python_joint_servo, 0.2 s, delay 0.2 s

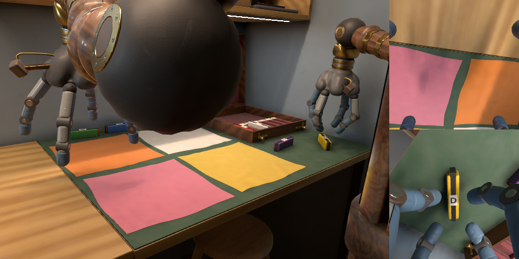R joints -14 -17 27 121 8 -98 -18, 425 -363 74, 11 -2 -99, 98 14 11, 58, tips 0 -38 179, 38 0 179, 0 39 179, -39 0 178. L joints -46 -23 54 125 18 -102 -113, 438 385 128, 14 2 -99, 40 91 8, 195, tips 0 110 179, 110 0 179, 0 -110 179, -110 0 179. Torso joints 550. Base. Camera -223 471 324, 85 -46 -28, -47 -88 3
right.servo_j([-0.240, -0.305, 0.463, 2.105, 0.138, -1.710, -0.310])
right.gripper.move(0.058)
right.move_thumb(0.000, -0.038, 0.179)
right.move_index(0.038, 0.000, 0.179)
right.move_middle(0.000, 0.039, 0.179)
right.move_ring(-0.039, 0.000, 0.178)
left.servo_j([-0.798, -0.409, 0.934, 2.185, 0.320, -1.775, -1.971])
left.gripper.move(0.195)
left.move_thumb(0.000, 0.110, 0.179)
left.move_index(0.110, 0.000, 0.179)
left.move_middle(0.000, -0.110, 0.179)
left.move_ring(-0.110, 0.000, 0.179)
torso.move(0.550)
base.move(0.000, 0.000, 0.000)

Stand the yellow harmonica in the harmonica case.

right.servo_j([-0.268, -0.317, 0.474, 2.061, 0.143, -1.656, -0.298])
right.gripper.move(0.046)
right.move_thumb(0.000, -0.032, 0.177)
right.move_index(0.030, 0.000, 0.176)
right.move_middle(0.000, 0.031, 0.176)
right.move_ring(-0.031, 0.000, 0.176)
